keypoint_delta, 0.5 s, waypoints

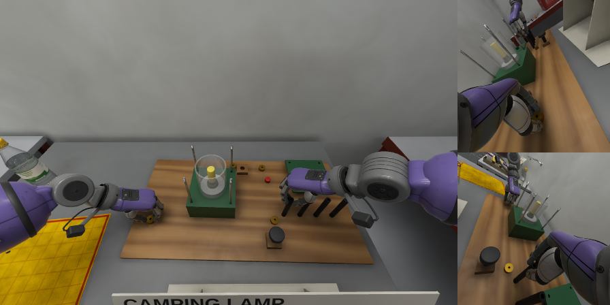R 173 452 241, -5 100 3, -82 -6 57, 7, tips 15 35 124, 24 58 126, 6 56 126, -10 41 63. L -236 531 228, 0 100 0, -94 0 -34, 15, tips 15 -27 125, 24 -59 125, 7 -56 126, -10 -43 56. Base. Head 0 47. Camera 1287, 0 73 68, 100 0 0

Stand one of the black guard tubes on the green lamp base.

R488439508497500503505500498t500502499i500499500m500499499r500500500 L500500500514500505486500495t503480494i498511496m499507497r500500500
